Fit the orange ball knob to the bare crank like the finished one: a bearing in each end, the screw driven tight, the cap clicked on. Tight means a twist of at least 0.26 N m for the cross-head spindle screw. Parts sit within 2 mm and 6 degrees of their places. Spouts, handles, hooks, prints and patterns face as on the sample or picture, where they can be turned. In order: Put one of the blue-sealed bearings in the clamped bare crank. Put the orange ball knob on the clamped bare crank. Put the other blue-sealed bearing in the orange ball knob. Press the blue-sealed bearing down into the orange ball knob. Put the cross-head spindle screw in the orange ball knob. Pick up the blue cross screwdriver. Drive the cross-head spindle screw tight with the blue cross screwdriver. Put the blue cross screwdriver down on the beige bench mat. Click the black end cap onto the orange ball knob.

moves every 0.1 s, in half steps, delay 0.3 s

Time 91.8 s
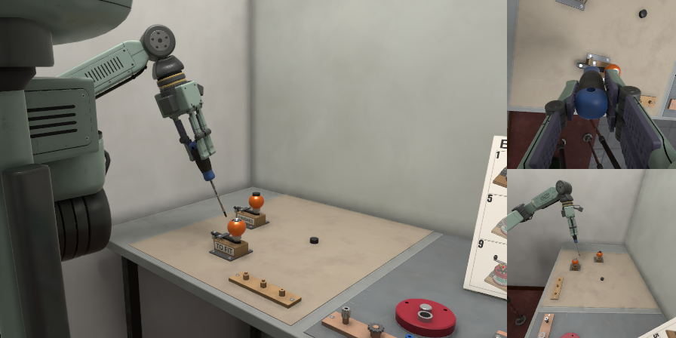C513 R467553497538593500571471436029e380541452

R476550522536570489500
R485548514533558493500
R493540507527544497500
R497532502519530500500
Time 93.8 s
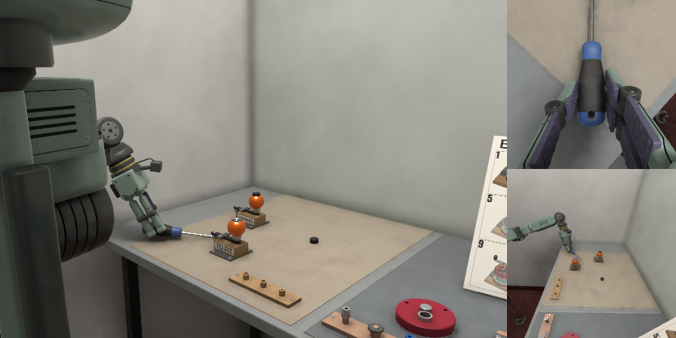C513 R441598505544590500498501400030e368576435

R500500500500500500500
hold
hold
hold
R500500500500500500513
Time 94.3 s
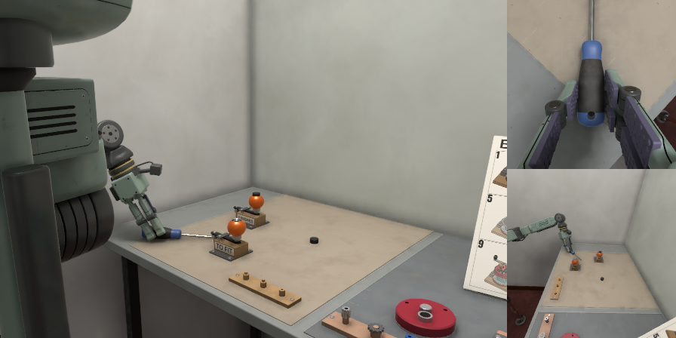C513 R441599505544590500498501400030e368577434

hold
hold
hold
hold
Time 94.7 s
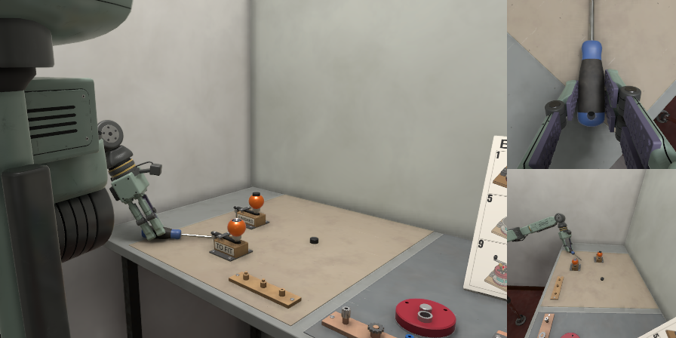C513 R441599505544590500498501400030e368576434

hold
R500494500499500503500
R497486499
R502474499499498503500
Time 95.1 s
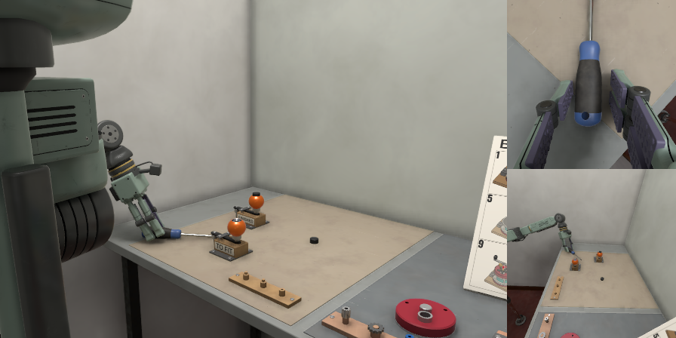C513 R441599505544590500498501400043e368576434

R509464499500496500494
R528458496501492502500
R549462495499486503500
R577470490498478504500
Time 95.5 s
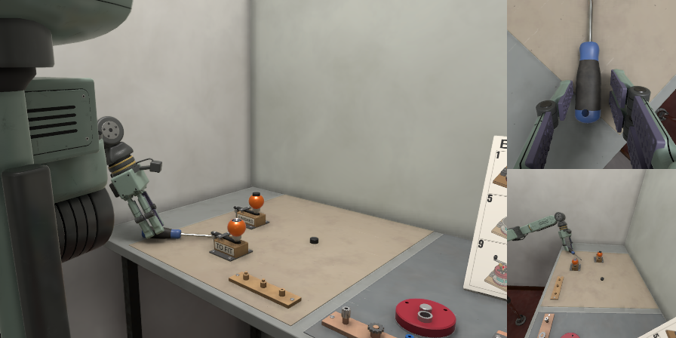C513 R441596505542591500499500400043e368574435

R598480489498472504500
R611488488499470503500
R616490487499470503500
R619492485499468503500
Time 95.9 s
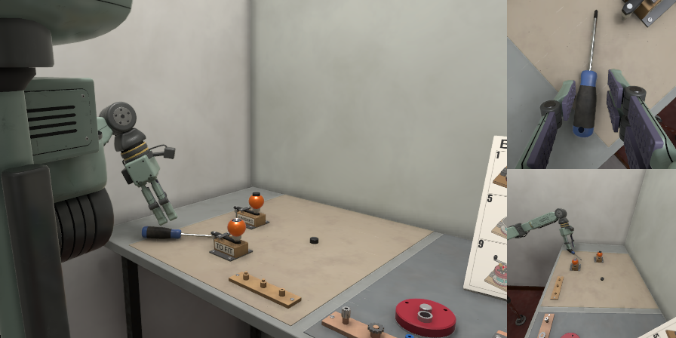C513 R454588503540592504512500401037e372567443

R617492486500468500500e569478558
R619490485502468499500
R619492485502468499500
R619492485502466499500
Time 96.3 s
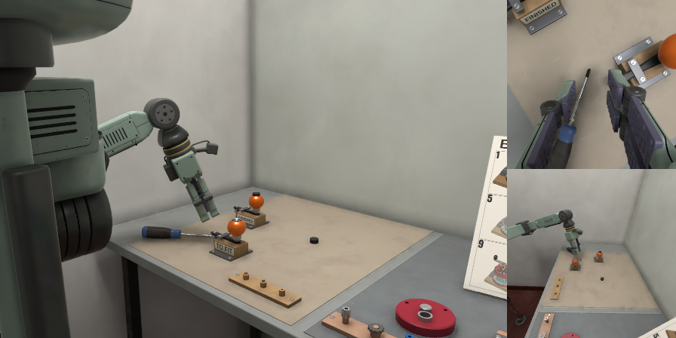C513 R475586501536593512532500405037e380562452

R618492488501466497500
R618492488501468497500
R614494488502470496500
R599502491503472498500
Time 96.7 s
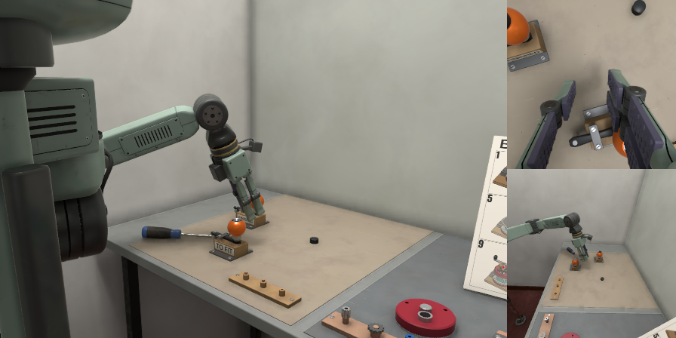C513 R501584498532593521553501415037e398556464

R582514494503478498500
R558520501502484496500
R538524504501490497500
R519524504
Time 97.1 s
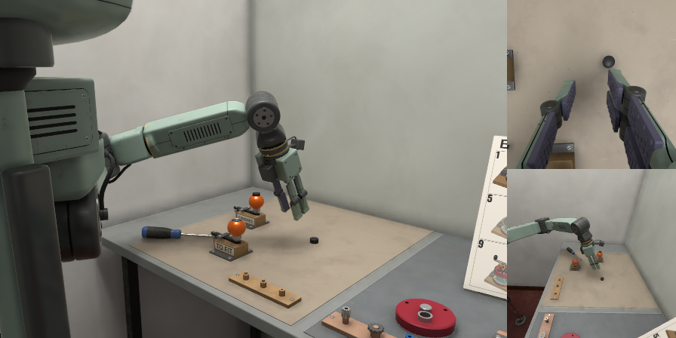C513 R525583495528592528571500429037e421549471

R508518505
R501510502
Re500508500
R500500500
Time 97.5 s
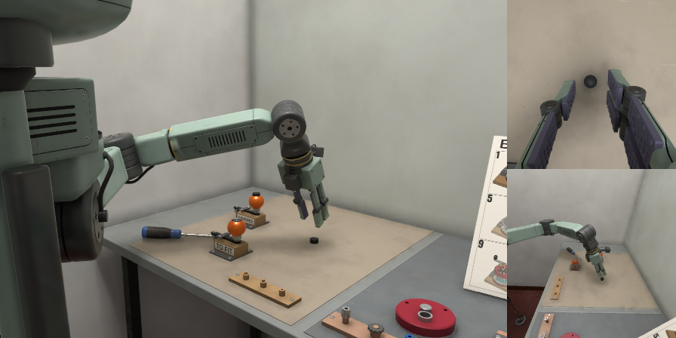C513 R534588495526591531576500435037e430550473

hold
hold
hold
R501508502
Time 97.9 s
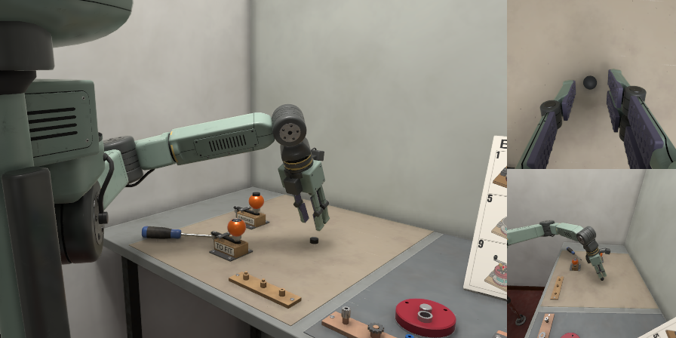C513 R535589495526591531576500435037e430552473

R502516503
R504526507
R505534508
R505538508
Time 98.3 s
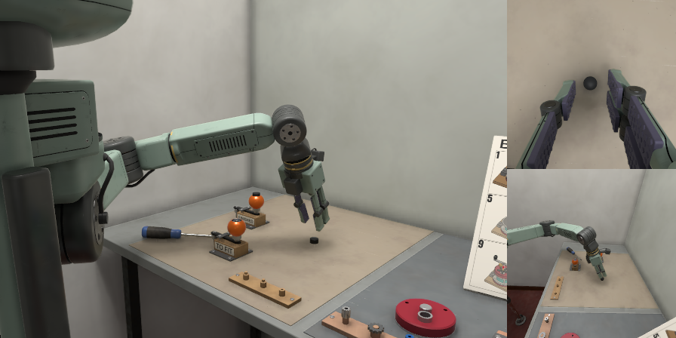C513 R535590496526591531576500435037e430552473

R505536508
R504526507
R502516503
R501506502
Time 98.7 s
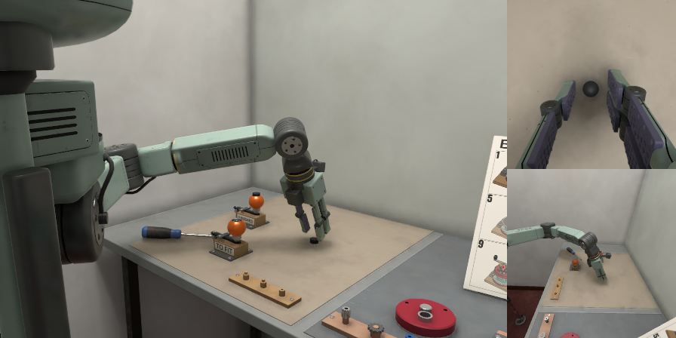C513 R536598498526591531576500435037e431556473

R500502500
R500502500500500500464
hold
hold
hold
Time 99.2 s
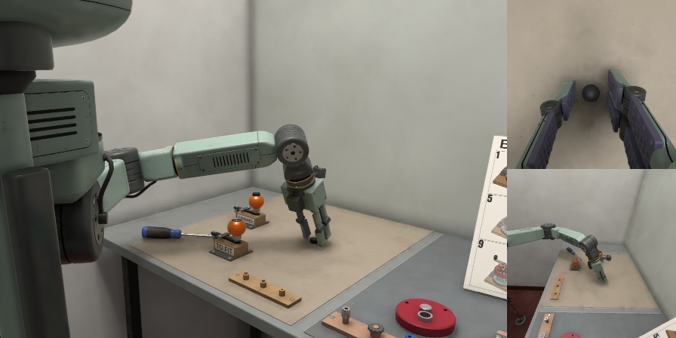C513 R536600498527591531576500435037e431557473

hold
hold
hold
hold
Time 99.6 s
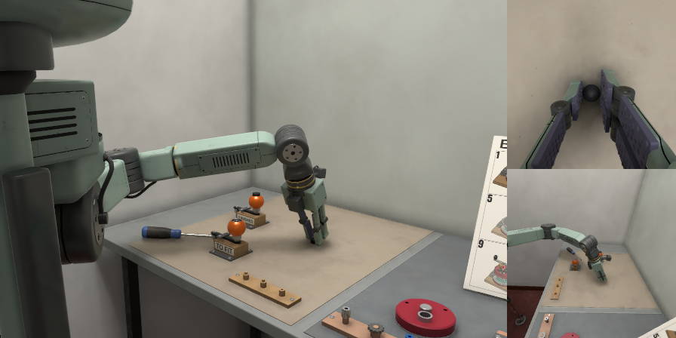C513 R537600498527591531576500435020e431557473

hold
hold
R500494500
R500486500
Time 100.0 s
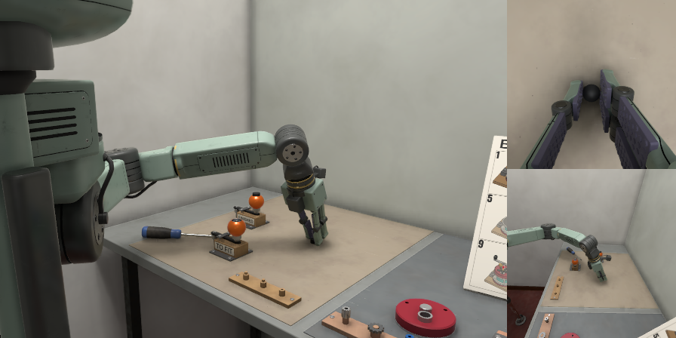C513 R537600498527591531576500435020e431557473

R500470500
R497458499
R489446498500498500500
R477442494
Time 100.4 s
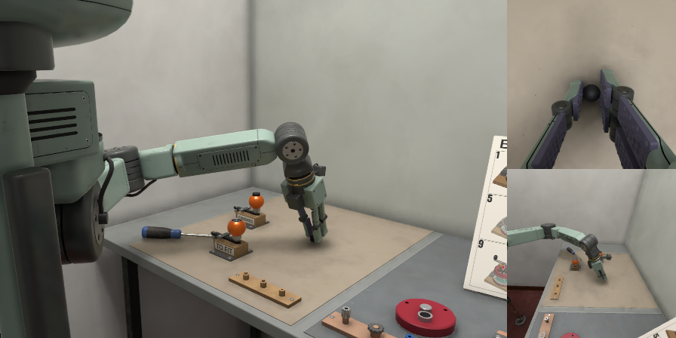C513 R536597498527591531576500435019e431555473

R456446488500498500500
R438454481500496500500
R415462476e427494487
R402470473498494501500e414502482
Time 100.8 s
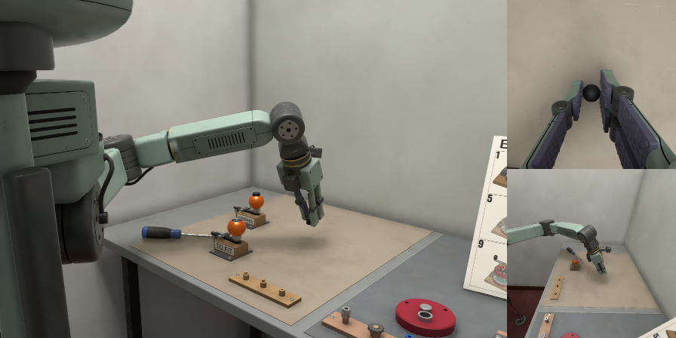C513 R533587497526591532577500436019e429551473

R397476474498494501500
R399480473498494501500
R413486476
R432490480498496501500
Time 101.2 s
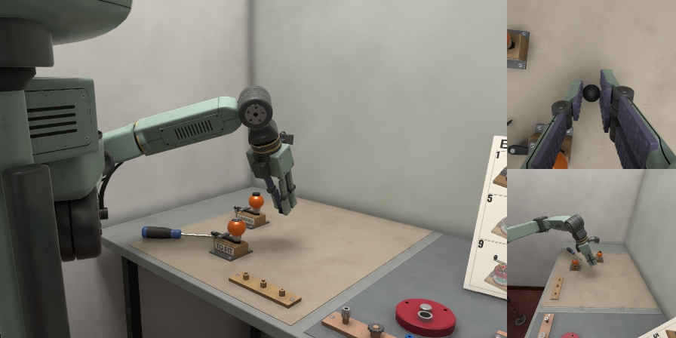C513 R514579492526591533579500439019e414549470

R456494488
R474498493
R489500498
hold
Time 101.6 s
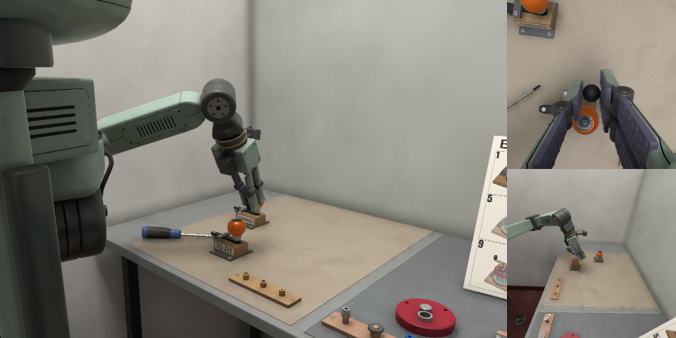C513 R497576487525591533581500441019e396549463

hold
R496502493
R489506486
R482510476
R480516473
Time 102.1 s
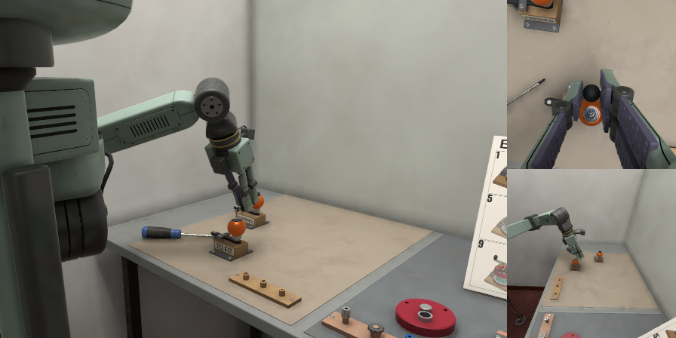C513 R495576487524591533581500441019e395550462

R483518478
R491518487498500501500
R497514495
R500510500
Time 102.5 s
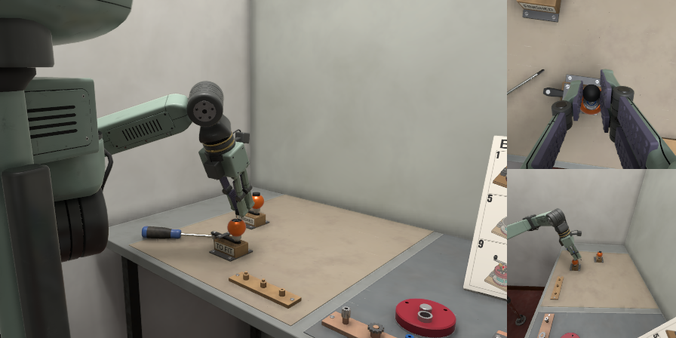C513 R492578482524591533581500441019e392551460

hold
hold
R500506500
R500508500
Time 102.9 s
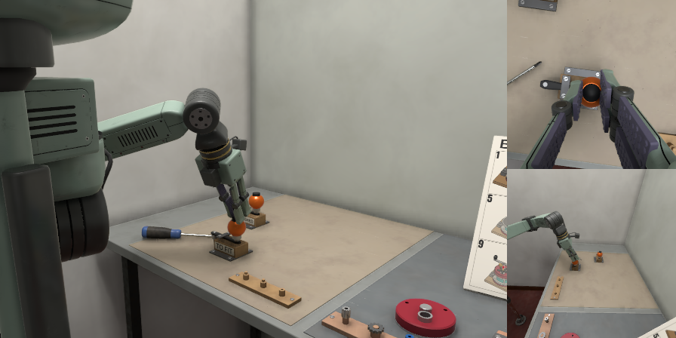C513 R491581481524591533581500441019e390553460

R500514500
R500518500
R500520500
R501522502
R501524502
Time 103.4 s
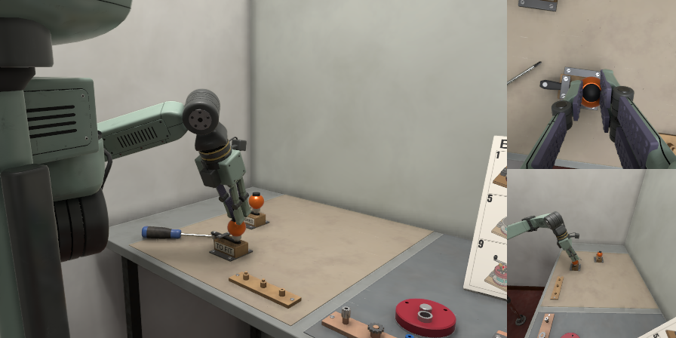C513 R491581480524591533581500441019e390553459

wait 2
R501520502
R500516500
R500510500
R500504500
R500500500
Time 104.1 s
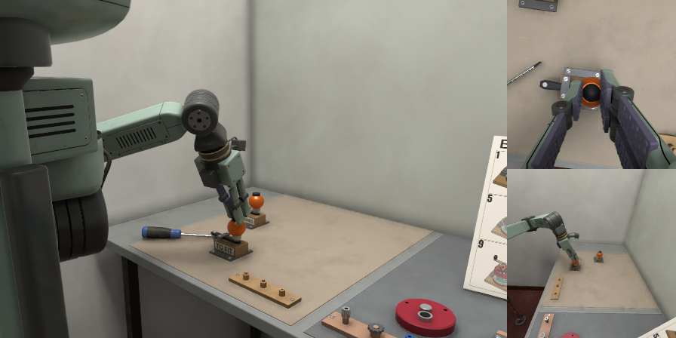C513 R491581480525591534581500441019e390553459

R500498500
R500496500
hold
hold
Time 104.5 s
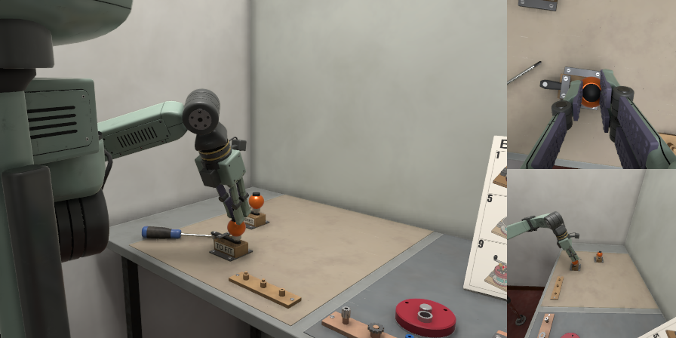C513 R491581480524591533581500441019e390553459

R500500500
R500500500500500500515
hold
hold
R500502500
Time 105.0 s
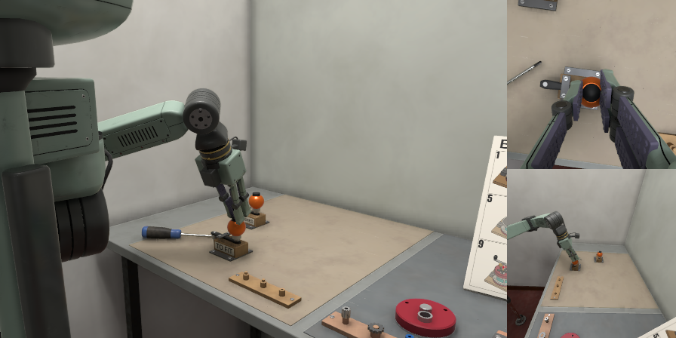C513 R491581481524591533581500441019e390553460

hold
hold
R500498500
R500492500
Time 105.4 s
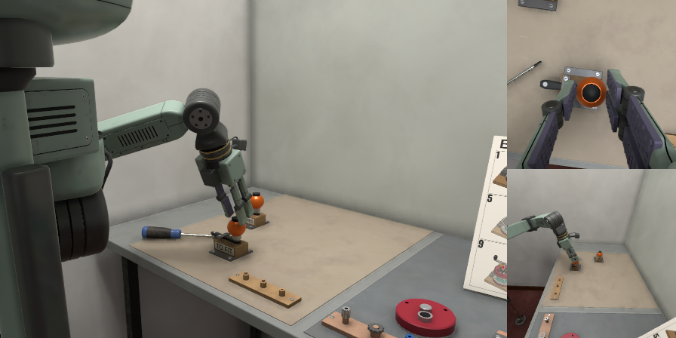C513 R491581481524591533581500441035e390553460

R500484500
R499466498
R498446497500500500526
R496426493e509460503
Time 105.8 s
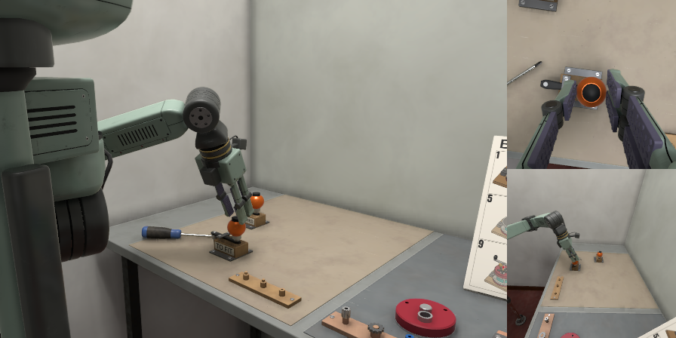C513 R491580481524591533581500441035e390552460

R495412492e506438498
R495414492e501422490
R495424492e500432488
R496448493
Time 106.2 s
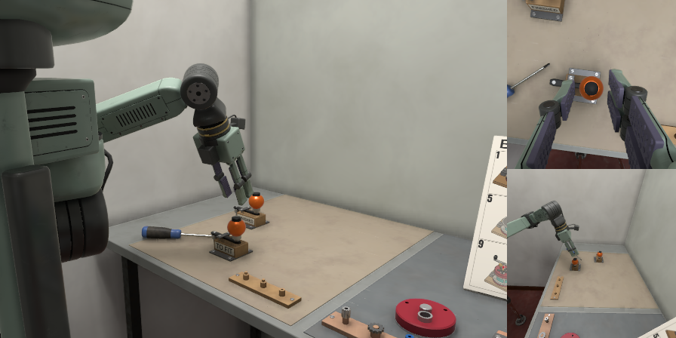C513 R490567480524591533581500441042e391546460

R498468497
R500486500
R500496500
hold
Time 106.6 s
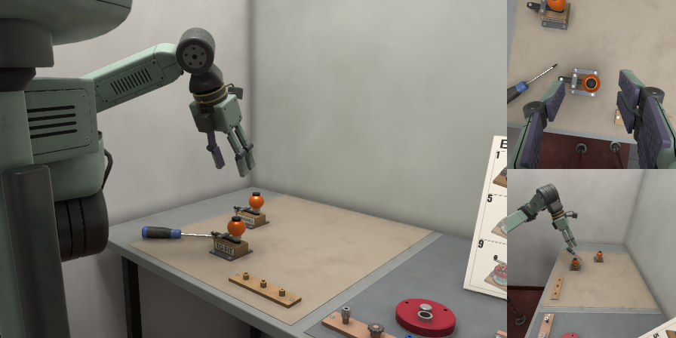C513 R489552478524591533581500441061e392532458

hold
hold
hold
hold
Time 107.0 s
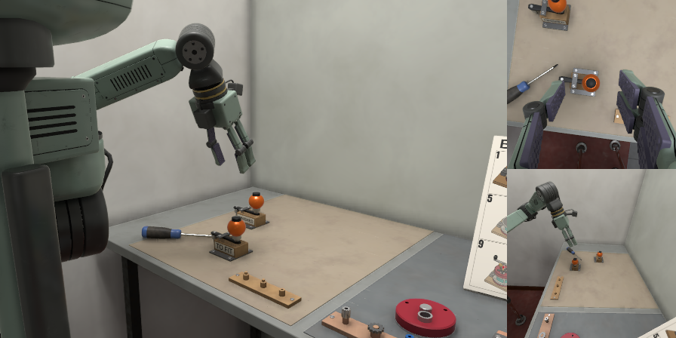C513 R489551478524591533581500441061e392532458

hold
hold
hold
hold
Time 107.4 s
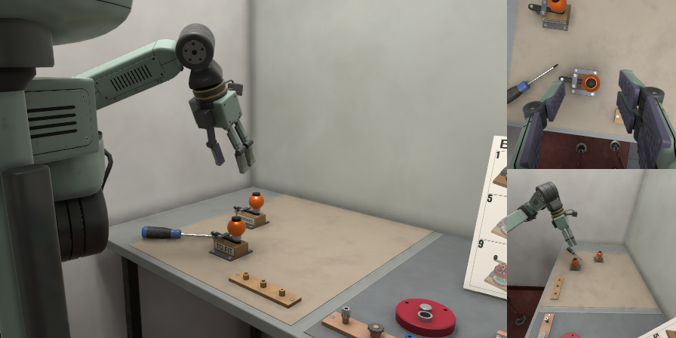C513 R489552478524591533581500441061e392532458

done
